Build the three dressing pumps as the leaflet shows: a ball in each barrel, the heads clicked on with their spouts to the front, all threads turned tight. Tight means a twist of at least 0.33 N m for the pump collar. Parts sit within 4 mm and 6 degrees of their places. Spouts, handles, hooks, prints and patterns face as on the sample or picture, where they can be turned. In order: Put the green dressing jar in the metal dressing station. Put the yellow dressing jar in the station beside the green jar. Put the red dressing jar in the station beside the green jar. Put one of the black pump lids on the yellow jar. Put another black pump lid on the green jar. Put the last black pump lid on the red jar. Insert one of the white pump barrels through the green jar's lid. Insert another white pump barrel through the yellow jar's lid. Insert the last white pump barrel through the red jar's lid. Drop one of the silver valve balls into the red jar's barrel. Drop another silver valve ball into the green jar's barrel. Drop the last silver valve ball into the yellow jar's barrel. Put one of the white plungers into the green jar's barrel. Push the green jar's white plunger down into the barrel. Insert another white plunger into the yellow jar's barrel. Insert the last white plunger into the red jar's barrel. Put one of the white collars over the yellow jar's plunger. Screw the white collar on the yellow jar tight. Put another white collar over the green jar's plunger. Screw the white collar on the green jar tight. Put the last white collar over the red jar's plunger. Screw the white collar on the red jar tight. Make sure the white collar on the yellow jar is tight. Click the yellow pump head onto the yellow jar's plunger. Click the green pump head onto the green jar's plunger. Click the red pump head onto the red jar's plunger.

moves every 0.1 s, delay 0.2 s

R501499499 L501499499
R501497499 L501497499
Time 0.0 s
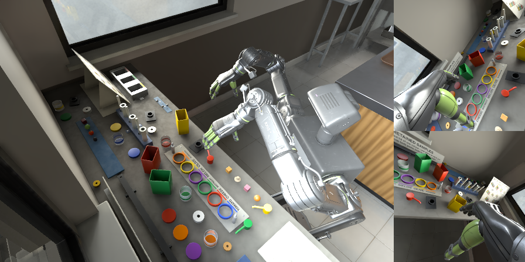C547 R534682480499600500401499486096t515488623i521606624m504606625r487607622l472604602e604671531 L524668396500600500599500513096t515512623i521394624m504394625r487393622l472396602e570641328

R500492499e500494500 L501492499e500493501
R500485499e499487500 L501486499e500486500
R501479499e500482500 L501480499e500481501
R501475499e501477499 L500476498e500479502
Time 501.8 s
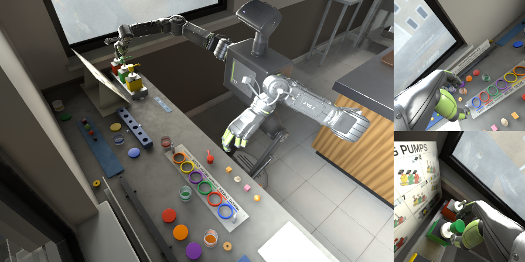C547 R386691580499600499439501579038t515520624i524573625m506572625r490540566l479539560e472645591 L534654381499600499584501554059t515490624i524416626m507416625r490460566l479461559e624637385

Rt500503500i500496500m500495500
Rt500503500i500496500m500495500
Rt500503500i500496500m500501500
Rt499500500i500496500
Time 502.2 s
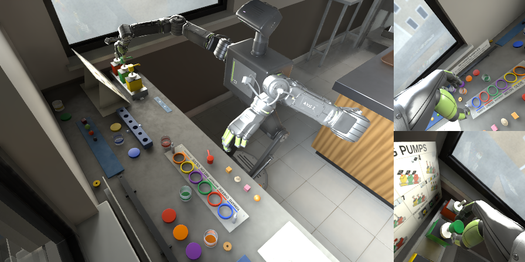C547 R386691580500600499439501579029t516524624i524568625m506567625r490540566l479539560e472645591 L534654381499600499584501554059t515490624i524416626m507416625r490460566l479461559e624637385

R502499500500499500500t499498500i500499500
R501499500500497500500t500507499i499498499m500494499r500500499l500500499
R499498500500495500500t501514497i499495498m500491497r500500497l500500497
R499498500500495500500t501509498i499497499m500494498l501500497e500497500
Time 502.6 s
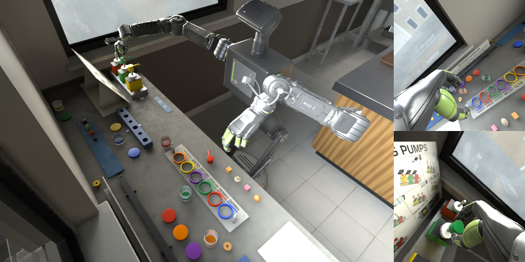C547 R386691580500600499438501578028t515523624i524566625m506568625r490540566l479539560e472645592 L534654381499600499584501554059t515490624i524416626m507416625r490460566l479461559e624637385

R499499499500495500500t501509498i500495499m500494498r500500497
R500498499t501511498i499494499r500500497l501501498
Rt500509498i499495499m500495498r500500498l500500498
Rt500503499i500499499m500498499r500500501l500499500
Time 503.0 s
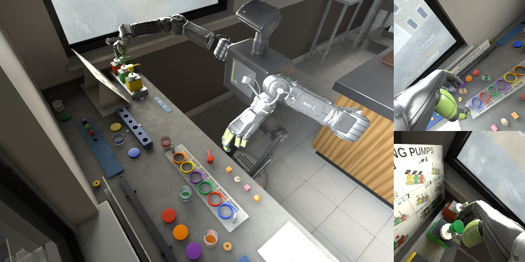C547 R385691580500600499432501574024t515526624i524565625m506565625r490540562l479540557e473644592 L534654381499600499584501554059t515490624i524416626m507416625r490460566l479461559e624637385

R501497500t500499500i500502500m500501500l500499501
Rt500497500i500504500m500503500
Rt500495500i500505500m500505500
Rt500490500i500509500m500512500r500500502l500500502
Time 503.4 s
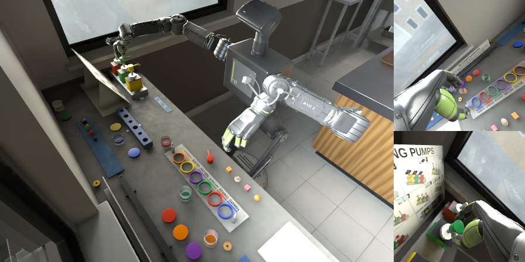C547 R385690580500600499432501574027t515525624i524566625m506566625r490540563l479539556e473644592 L534654381499600499584501554059t515490624i524416626m507416625r490460566l479461559e624637385

Rt500493500i500508500m500509500
Rr500500502
Rr500500502l500500502
hold
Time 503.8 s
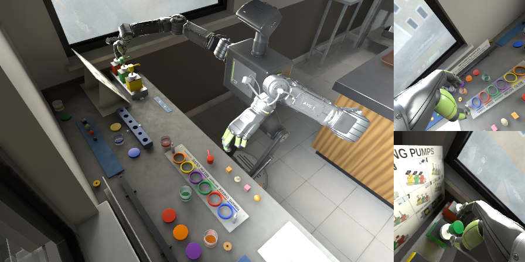C547 R385690580500600499432501574045t515516624i523576625m506577625r490540564l479539558e473644592 L534654381499600499584501554059t515490624i524416626m507416625r490460566l479461559e624637385

Ri500501500
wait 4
R502499501
hold
hold
hold
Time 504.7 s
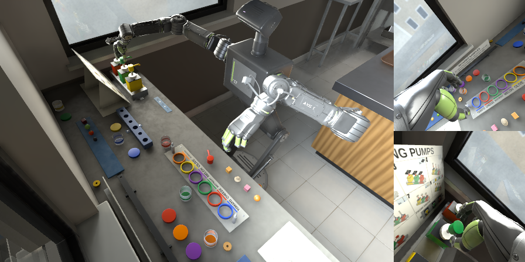C547 R385690580500600499432501574046t515516624i523577625m506577625r490540566l479539560e473644592 L534654381499600499584501554059t515490624i524416626m507416625r490460566l479461559e624637385

R502488500
R503478497500498500500
R512474486500491500500
R523476475500484500500
R531484467500478500500
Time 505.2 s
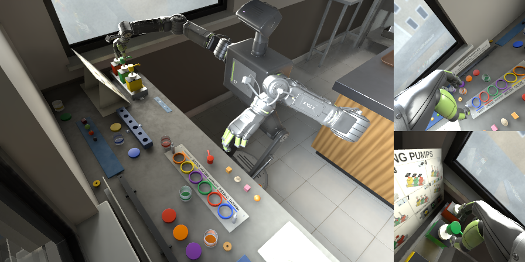C547 R385686580500600499432501573046t515516624i523577625m506577625r490540566l479539560e473643592 L534654381499600499584501554059t515490624i524416626m507416625r490460566l479461559e624637385

R534494462500474499500
R536499459499473499500e512508516
R536500459499473499500e511505513
R535500459500472499500
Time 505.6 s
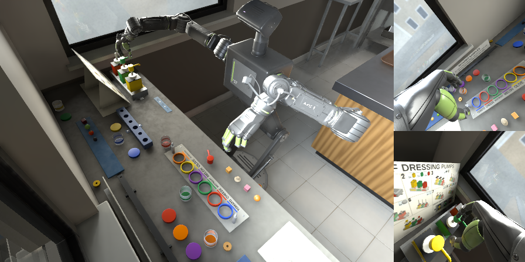C547 R397679566500600500412500548046t515516624i523577625m506577625r490540566l479539560e479645600 L534654381499600499584501554059t515490624i524416626m507416625r490460566l479461559e624637385

R536501459500472499500
R536501459499473499500
R536503459499473499500
R536506459499473499500
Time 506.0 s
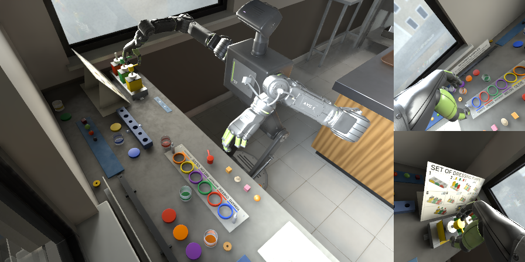C547 R412680548500600500400500509046t515516624i523577625m506577625r490540566l479539560e483648605 L534654381499600499584501554059t515490624i524416626m507416625r490460566l479461559e624637385

R535508460499473499500
R535511461500473499500
R535513460500473499500e495494494
R534513460499474499500e494492493
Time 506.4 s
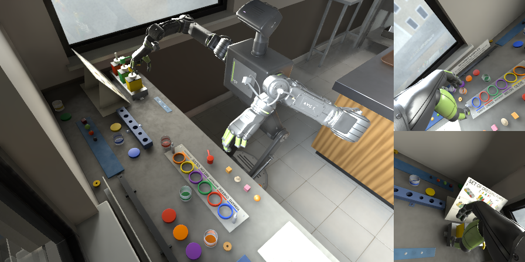C547 R427682530501600500405501468046t515516624i523577625m506577625r490540566l479539560e483649605 L534654381499600499584501554059t515490624i524416626m507416625r490460566l479461559e624637385

R534513461499474499500e491492488
R535513462499474499500e489493485
R535513461499474499500e487490482
R534513461499474499500
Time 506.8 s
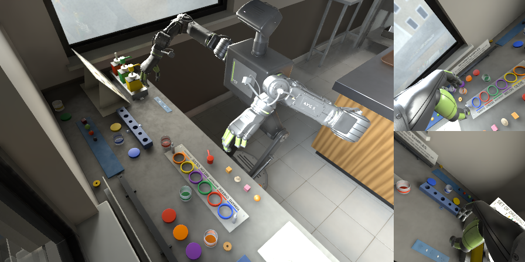C547 R441688512501600501425501434046t515516624i523577625m506577625r490540566l479539560e480646601 L534654381499600499584501554059t515490624i524416626m507416625r490460566l479461559e624637385

R534513461500474499500
R534513461500474500500
R534513462499474500500e483491466
R534513462499474499500e483492462
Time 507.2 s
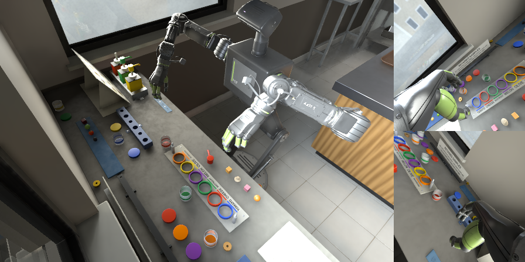C547 R456694495501600502457502410046t515516624i523577625m506577625r490540566l479539560e473642592 L534654381499600499584501554059t515490624i524416626m507416625r490460566l479461559e624637385

R533513462499474499500e483496457
R533513461499474499500e484499454
R534513461499474500500e486503451
R534513461499474500500e488508449
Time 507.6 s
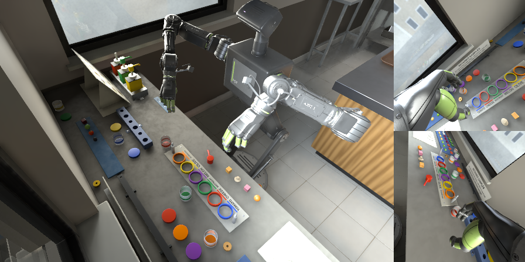C547 R471700477501600502496502400046t515516624i523577625m506577625r490540566l479539560e465639575 L534654381499600499584501554059t515490624i524416626m507416625r490460566l479461559e624637385

R534513462500474499500e491512447
R533513462500474499500e494516447
R533513462499474500500e498520446
R534512463499474500500e503521445
